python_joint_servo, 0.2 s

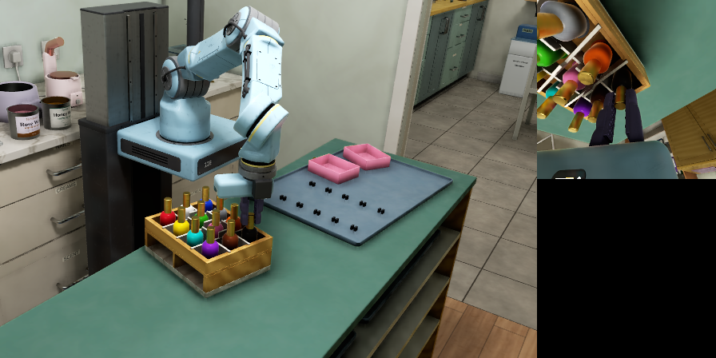R joints 24 58 -33 62 8 80 -39, 577 -411 996, 0 0 -100, 63 77 0, 14. Torso joints 581. Base. Camera 1105 -1252 1524, -47 78 -41, 84 54 7
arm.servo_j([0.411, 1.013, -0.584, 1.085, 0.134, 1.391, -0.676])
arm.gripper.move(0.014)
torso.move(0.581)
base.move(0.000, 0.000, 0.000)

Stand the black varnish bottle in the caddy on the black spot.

arm.servo_j([0.411, 1.011, -0.584, 1.083, 0.132, 1.395, -0.676])
arm.gripper.move(0.024)
